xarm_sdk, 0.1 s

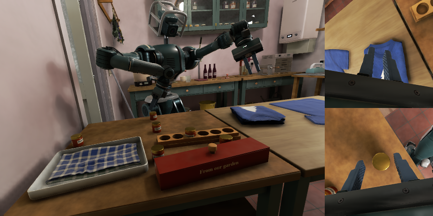R 214 -303 899, -38 -29 -88, -62 79 0, 57. L 631 -48 1066, 43 -19 -88, -88 -30 -36, 18. Base. Camera 888 -768 1105, -76 60 -26, 64 77 -8
right.set_servo_cartesian([213.7, -302.9, 899.5, 180.0, -28.5, -141.9])
right.set_gripper_position(441)
left.set_servo_cartesian([631.3, -48.3, 1065.8, -157.6, -17.1, -78.4])
left.set_gripper_position(142)
base.move(0.0, 0.0, 0.0)

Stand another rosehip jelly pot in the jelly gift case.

right.set_servo_cartesian([213.0, -303.7, 884.6, 179.9, -28.6, -141.9])
base.move(0.0, -0.2, 0.0)
